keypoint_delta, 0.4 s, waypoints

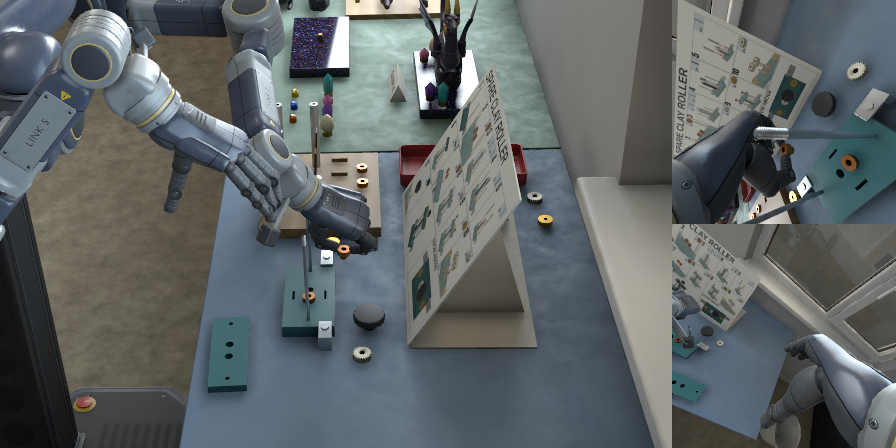R -155 714 1099, 0 100 0, 100 0 -1, 96, tips 15 -12 123, 21 106 124, 4 106 125, -13 107 122, -28 104 102. L -14 1016 1418, 3 91 42, -98 -6 19, 6, tips 17 -32 106, 18 -61 107, 6 -45 63, -10 -43 57, -22 -42 52. Base. Camera 1100, -2 56 83, 100 3 0

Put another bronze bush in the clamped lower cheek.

R500500501 L442528495522502497512500496t500500499i501503499m500500503r500500501l501501502 B500500500
